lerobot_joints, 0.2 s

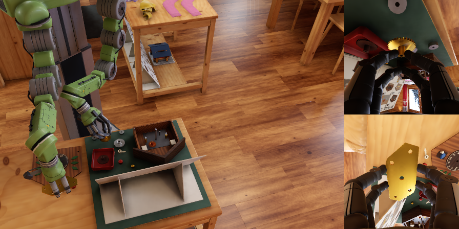R joints 32 40 61 5 131 133 -66, 568 -499 220, 0 0 -100, -97 25 0, 51, tips 19 -33 146, 18 34 146, -18 34 146, -18 -34 146. L joints -69 6 23 83 91 131 115, 393 -156 80, 62 19 -76, -29 96 0, 8, tips 18 11 147, 18 -13 147, -18 -5 145, -18 6 145. Torso joints 683. Base. Camera 1287 -717 1277, -45 53 -72, 74 68 3
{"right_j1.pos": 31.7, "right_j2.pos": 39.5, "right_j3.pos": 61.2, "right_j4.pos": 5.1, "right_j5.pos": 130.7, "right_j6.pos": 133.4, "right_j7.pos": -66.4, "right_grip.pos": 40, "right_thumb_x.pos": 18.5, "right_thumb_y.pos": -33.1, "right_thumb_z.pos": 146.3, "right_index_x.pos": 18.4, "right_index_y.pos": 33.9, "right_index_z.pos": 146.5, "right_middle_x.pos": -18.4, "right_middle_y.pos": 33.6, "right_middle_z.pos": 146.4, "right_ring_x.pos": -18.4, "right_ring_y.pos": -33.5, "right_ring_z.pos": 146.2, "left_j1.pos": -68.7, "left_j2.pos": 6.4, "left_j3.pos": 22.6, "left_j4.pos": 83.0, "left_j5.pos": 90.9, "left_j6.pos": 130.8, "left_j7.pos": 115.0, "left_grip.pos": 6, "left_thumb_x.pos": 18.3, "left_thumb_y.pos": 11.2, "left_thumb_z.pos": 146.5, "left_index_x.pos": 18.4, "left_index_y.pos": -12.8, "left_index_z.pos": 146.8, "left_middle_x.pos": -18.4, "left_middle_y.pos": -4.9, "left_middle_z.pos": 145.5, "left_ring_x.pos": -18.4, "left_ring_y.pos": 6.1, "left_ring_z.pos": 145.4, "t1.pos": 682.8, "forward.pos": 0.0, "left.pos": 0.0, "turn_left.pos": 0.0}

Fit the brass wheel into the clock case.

{"right_j1.pos": 31.6, "right_j2.pos": 39.4, "right_j3.pos": 61.3, "right_j4.pos": 5.1, "right_j5.pos": 130.6, "right_j6.pos": 133.5, "right_j7.pos": -66.5, "right_grip.pos": 29, "right_thumb_x.pos": 18.5, "right_thumb_y.pos": -16.9, "right_thumb_z.pos": 141.9, "right_index_x.pos": 18.4, "right_index_y.pos": 9.0, "right_index_z.pos": 139.8, "right_middle_x.pos": -18.4, "right_middle_y.pos": 9.4, "right_middle_z.pos": 139.8, "right_ring_x.pos": -18.4, "right_ring_y.pos": -9.4, "right_ring_z.pos": 139.6, "left_j1.pos": -66.7, "left_j2.pos": 5.8, "left_j3.pos": 25.8, "left_j4.pos": 83.6, "left_j5.pos": 87.9, "left_j6.pos": 135.8, "left_j7.pos": 110.3, "left_grip.pos": 0, "left_thumb_x.pos": 18.2, "left_thumb_y.pos": 0.7, "left_thumb_z.pos": 141.5, "left_index_x.pos": 18.4, "left_index_y.pos": 2.5, "left_index_z.pos": 140.3, "left_middle_x.pos": -18.4, "left_middle_y.pos": 7.3, "left_middle_z.pos": 139.4, "left_ring_x.pos": -18.4, "left_ring_y.pos": -6.0, "left_ring_z.pos": 139.3, "t1.pos": 683.0, "forward.pos": 0.1, "left.pos": 0.0, "turn_left.pos": 0.0}
